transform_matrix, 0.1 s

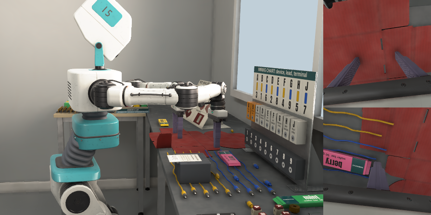R 554 -229 37, 0 -4 -100, 17 98 -4, 0. L 502 100 15, 1 0 -100, 18 98 0, 106. Base. Camera -187 -1462 444, 35 92 -16, 94 -35 1
right matrix: -0.985 0.173 -0.004 0.554 0.173 0.984 -0.039 -0.229 -0.003 -0.039 -0.999 0.037; gripper: 0.000
left matrix: -0.984 0.177 0.009 0.502 0.177 0.984 -0.002 0.100 -0.009 0.000 -1.000 0.015; gripper: 0.106
base: 0.000 0.000 0.000

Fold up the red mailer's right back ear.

right matrix: -0.985 0.172 -0.006 0.557 0.172 0.984 -0.039 -0.228 -0.001 -0.040 -0.999 0.034
left matrix: -0.985 0.170 0.000 0.500 0.170 0.985 0.000 0.100 0.000 0.000 -1.000 -0.002; gripper: 0.107
